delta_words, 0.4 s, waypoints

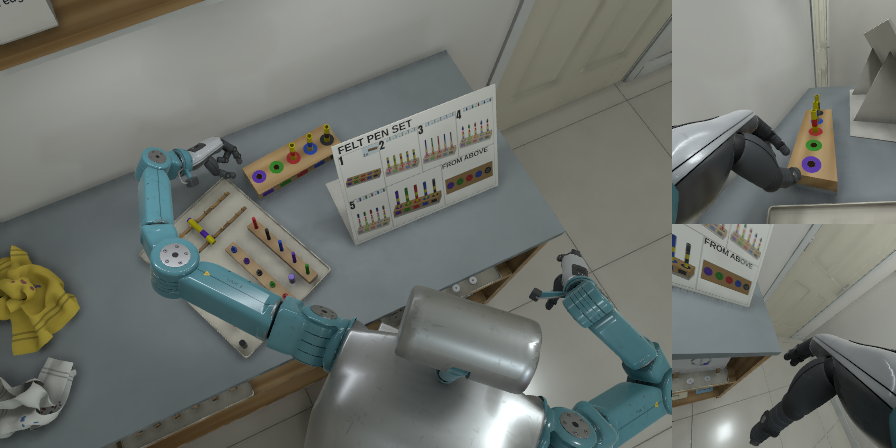R 501 1248 369, -1 100 0, 39 0 92, 96, tips 15 -12 123, 21 106 124, 4 106 125. L -250 1275 674, 54 84 -8, -36 14 -92, 13, tips 15 -28 124, 15 -66 126, 7 -44 74. Base. Camera 1384, 0 93 38, 100 0 0

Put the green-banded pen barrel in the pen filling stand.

R up 1 tipaway 0 L left 52 up 3 near 58 tipaway 7 cw 3 tipleft 15 close 1t500501500i499500500m500501500 B500500500
